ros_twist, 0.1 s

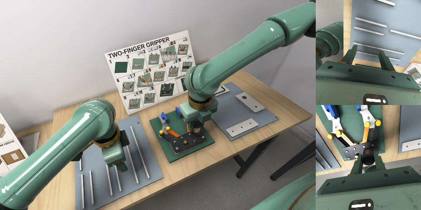R 423 -33 97, 0 0 -100, -2 -100 0, 32. L 422 247 100, 0 1 -100, 100 -1 0, 64. Base. Camera 161 178 556, 67 -20 -72, -39 -92 -10

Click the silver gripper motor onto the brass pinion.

right_twist: {linear: {x: -0.039, y: 0.144, z: 0.001}, angular: {x: 0.00, y: 0.00, z: 0.00}}
right_gripper: {position: 0.000}
left_twist: {linear: {x: 0.000, y: 0.000, z: 0.000}, angular: {x: 0.00, y: 0.00, z: 0.00}}
left_gripper: {position: 0.064}
cmd_vel: {linear: {x: 0.000, y: 0.000}, angular: {z: 0.00}}
